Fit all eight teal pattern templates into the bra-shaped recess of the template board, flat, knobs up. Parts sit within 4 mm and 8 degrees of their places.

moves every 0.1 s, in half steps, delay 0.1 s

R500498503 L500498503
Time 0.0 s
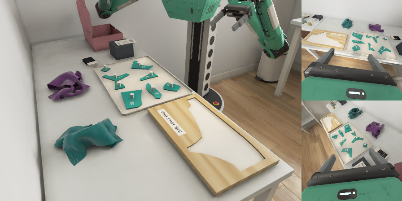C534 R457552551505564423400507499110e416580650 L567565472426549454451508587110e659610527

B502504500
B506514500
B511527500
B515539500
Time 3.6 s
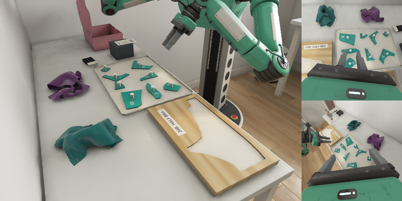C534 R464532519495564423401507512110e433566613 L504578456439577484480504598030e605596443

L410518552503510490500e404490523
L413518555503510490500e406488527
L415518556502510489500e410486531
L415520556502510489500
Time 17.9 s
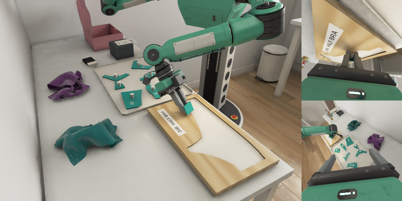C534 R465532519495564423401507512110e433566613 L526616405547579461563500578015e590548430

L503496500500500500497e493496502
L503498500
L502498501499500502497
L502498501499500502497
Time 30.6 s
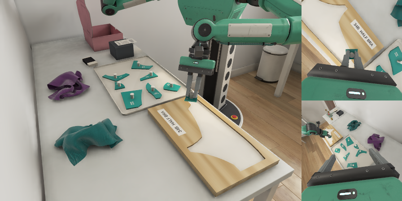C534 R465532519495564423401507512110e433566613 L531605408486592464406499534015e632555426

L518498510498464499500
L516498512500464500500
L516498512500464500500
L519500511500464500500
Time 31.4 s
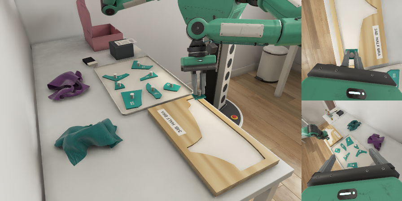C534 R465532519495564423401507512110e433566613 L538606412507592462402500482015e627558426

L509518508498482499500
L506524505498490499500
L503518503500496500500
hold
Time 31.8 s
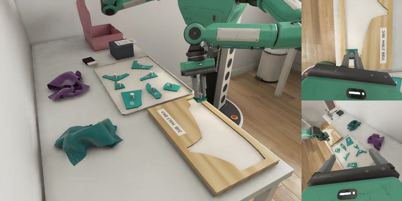C534 R465532519495564423401507512110e433566613 L540611413511592463404500473015e626560426

hold
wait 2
L503498500
hold
hold
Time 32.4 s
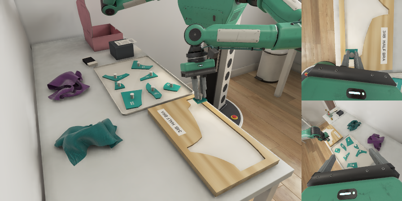C534 R465532519495564423401507512110e433566613 L540611413511592463404500473015e626560426

hold
L502506501
L502514501
L502516501
L502510501
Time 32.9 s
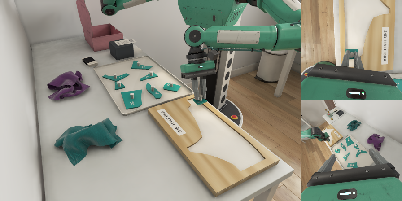C534 R465532519495564423401507512110e433566613 L540614413511592463404500473015e626561426

L502506501
hold
hold
hold
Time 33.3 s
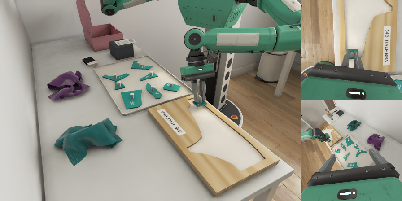C534 R465532519495564423401507512110e433566613 L540615413511592463404500473015e626562426

L501506498499500502493
L500514497499500502493
L501516498499500502493
L502512501
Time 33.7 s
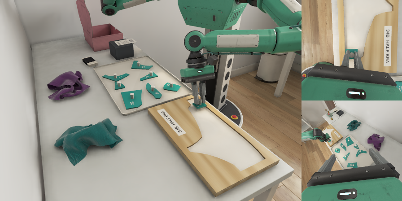C534 R465532519495564423401507512110e433566613 L540618413510592462404499473014e627563427

L499504510
L496500517
L492498525e484500500
L491498529e482500500
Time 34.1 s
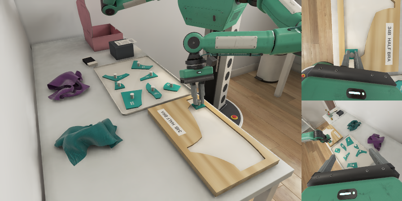C534 R465532519495564423401507512110e433566613 L539618416510592462404499473014e625563427

L489498528e482502500
L489498525
L493498520
L495498515
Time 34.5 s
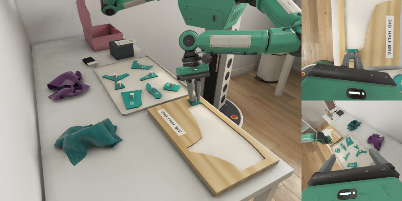C534 R465532519495564423401507512110e433566613 L536618421510592462404499473014e622564427

L499502507
hold
L502502501
hold
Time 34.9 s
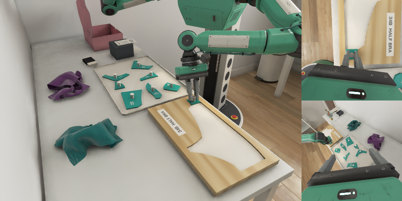C534 R465532519495564423401507512110e433566613 L536619422510592462404499473014e622564427

hold
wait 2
L503500500500500500516
hold
hold
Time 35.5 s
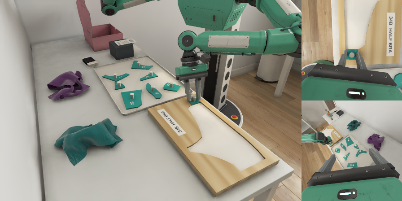C534 R465532519495564423401507512110e433566613 L536619422510592462404499473030e622564427

hold
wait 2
L500472500
L495448503
L468440509502494501500
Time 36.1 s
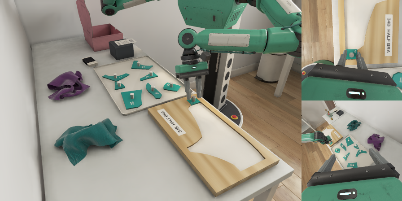C534 R465532519495564423401507512110e433566613 L535614422510592462404499473030e621562426

L439446516503486500500e425468498
L418466522503482500500e400456503
L407484525503480500500e389458512
L403494524502478501500e388476522
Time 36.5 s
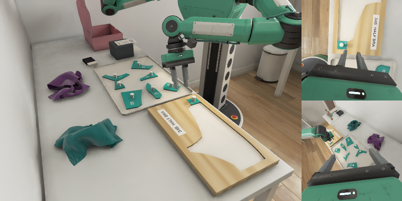C534 R464532519495564423401507512110e433566613 L515606426515593466409500459030e601554427

L403496524502480501500
L404498526502480501500
L403498524503478503500
L405502524503478503500
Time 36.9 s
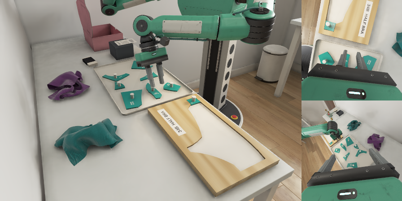C534 R465532519495564423401507512110e433566613 L493606431520594471417500444030e578554436

L409508522502480501500
L422518520500484503500
L439528516500488503500
L467534508500492503500
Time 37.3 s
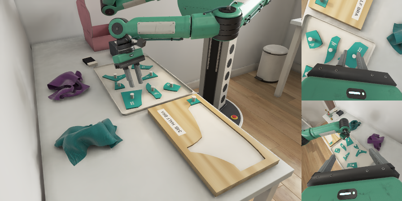C534 R464532519495564423401507512110e433566613 L477611436522594475424500435030e559555448

L490536502
L503522500
L503506500
hold
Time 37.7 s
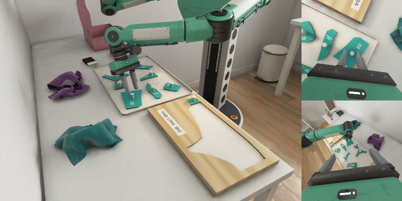C534 R465532519495564423401507512110e433566613 L476615435522594475425500434030e557557450

hold
L503504497499500502500
L501512493497500503500
L501518496
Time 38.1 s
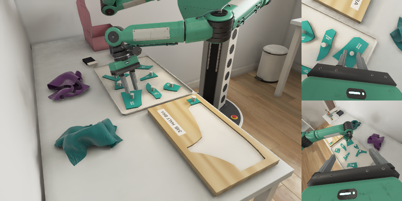C534 R464532519495564423401507512110e433566613 L476617434521594473425498434030e558558450

L503522500500500500497
L502520501
L502514501502500501497
L503508500
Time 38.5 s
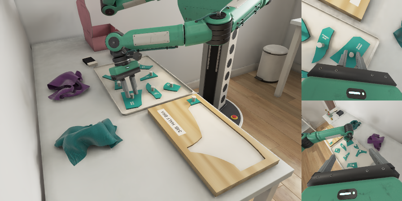C534 R464532519495564423401507512110e433566613 L476621435521594474425499434024e557560451

L504504498499500502500
hold
hold
L503498503500500500497
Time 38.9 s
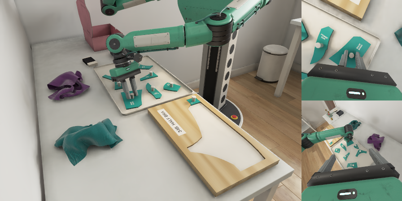C534 R464532519495564423401507512110e433566613 L476622434521594473425498434021e557561451

hold
L503498500500500500497
hold
L503498500500500500497
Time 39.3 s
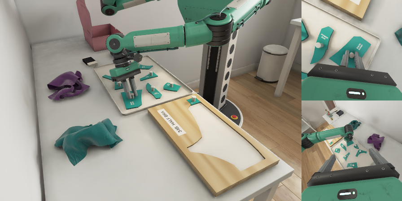C534 R464532519495564423401507512110e433566613 L476622434521594473425498434016e557561451

hold
L502498501500500500497
hold
L503496500
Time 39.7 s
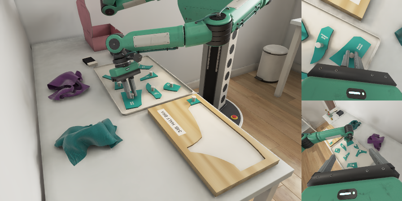C534 R464532519495564423401507512110e433566613 L476622435521594473425498434015e557561451

L503488500500500500497
L503478500
L504466501503500500500
L504458501
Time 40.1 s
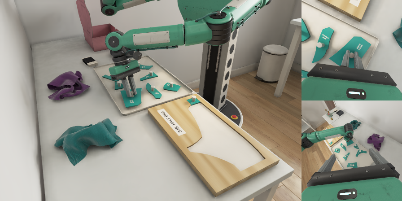C534 R464532519495564423401507512110e433566613 L476616435521594475425499434015e557559451

L503470500501500498500
hold
hold
hold
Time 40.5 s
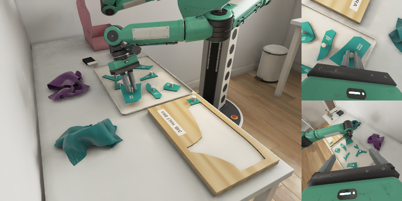C534 R464532519495564423401507512110e433566613 L476614434522594475425500434015e557557450

hold
hold
hold
L504498501
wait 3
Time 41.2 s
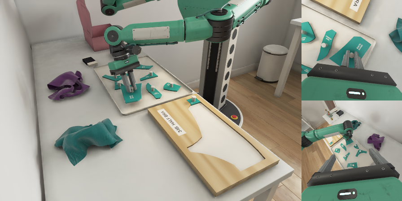C534 R464532519495564423401507512110e433566613 L476614435522594475425500434015e557557450

L511474494500510500500
L518456489500520500500
L524460484500528500500
L528478482500536500500
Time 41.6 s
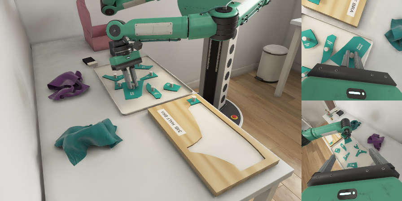C534 R465532519495564423401507512110e433566613 L480607432517594471415500448015e562554446

L531488479500538500500
L531494479500538500500
L530496481502536501500
L530498481502536501500
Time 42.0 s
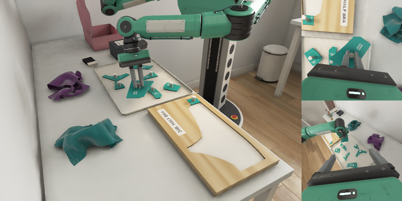C534 R464532519495564423401507512110e433566613 L486606427508594468403500475015e573552438

L530498481500538500500
L530498484500538500500
L530498484501536498500
L530498481501536498500
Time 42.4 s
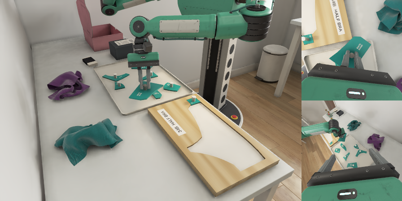C534 R465532519495564423401507512110e433566613 L492606423499594467400501504015e584551433

L528498482500536500500
L530498484500536500500
L530498484502538501500
L528498482502538501500
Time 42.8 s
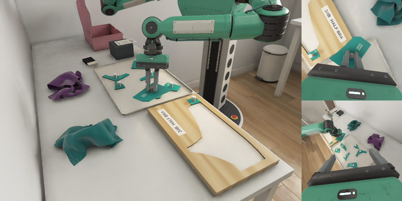C534 R465532519495564423401507512110e433566613 L498606420490594469405500532015e595551429

L530498484500536500500
L530498484500536500500
L530498484500538500500
L530498484500538500500
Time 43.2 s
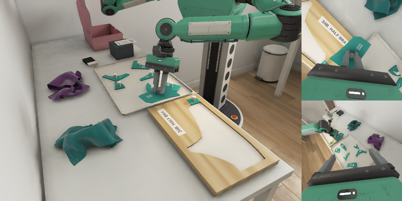C534 R465532519495564423401507512110e433566613 L503606416482594472416501555015e606551426

L529498485500538500500
L529498485500536500500
L529498485502536501500
L529498485502538501500
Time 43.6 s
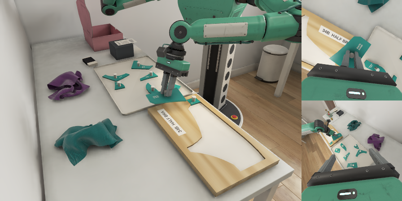C534 R465532519495564423401507512110e433566613 L510607412474594479438500579015e616551425

L530498484500538500500e537492497
L530498486500538500500
L530496486500536500500
L531498485500536500500
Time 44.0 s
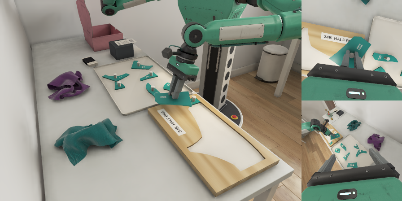C534 R465532519495564423401507512110e433566613 L517606409470594487463501593015e625550425

L531498485500538500500
L530498486500538500500
L530496486500538500500
L530498486500538500500
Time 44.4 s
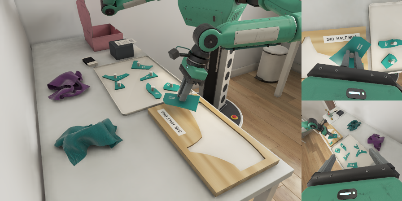C534 R465532519495564423401507512110e433566613 L523606406467594495488501599015e632550425

L530498486500538500500
L530498486499538502500
L531498485499536502500
L533498486500536500500
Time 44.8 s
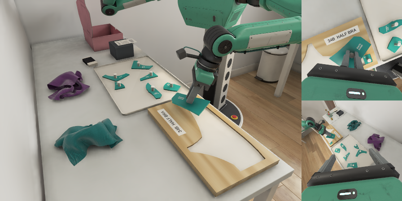C534 R465532519495564423401507512110e433566613 L529607402467594504516501599015e637551426

L532498488500538500500
L530498486500538500500
L531500485500538500500
L532502488500536500500
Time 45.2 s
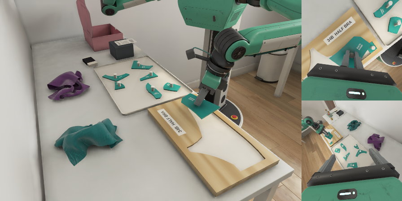C534 R465532519495564423401507512110e433566613 L537607399470594515547501588015e639551426

L528506489500532500500
L525510490500528500500
L517518493500518500500
L510522498500510500500
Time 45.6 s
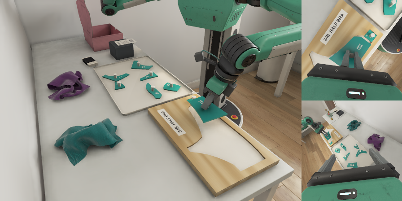C534 R465532519495564423401507512110e433566613 L541610397473594520561501579015e640553426

L504516501
hold
hold
hold
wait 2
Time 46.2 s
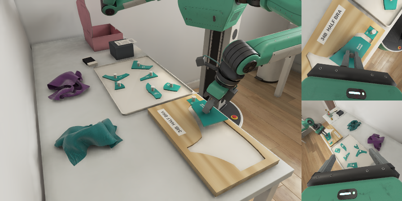C534 R465532519495564423401507512110e433566613 L542612396474594520563501578015e640554426

L499496502
L497496503
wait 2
L502498501
L502500501
